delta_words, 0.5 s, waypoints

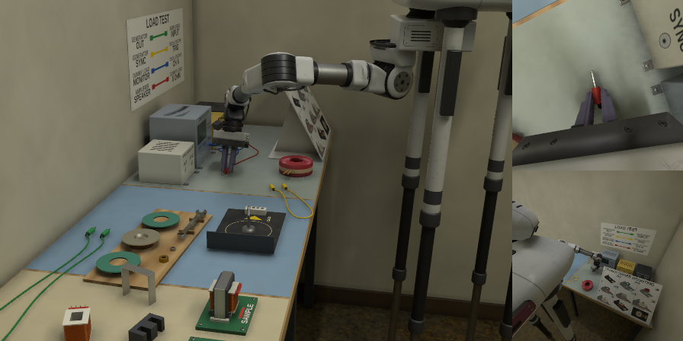R -84 625 1834, -11 95 -29, -94 0 34, 13. Base. Camera 640, 0 33 95, 100 -1 0

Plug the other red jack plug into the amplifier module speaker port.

R right 14 up 78 away 77 tipaway 2 cw 15 tipleft 4 close 13 B500500500
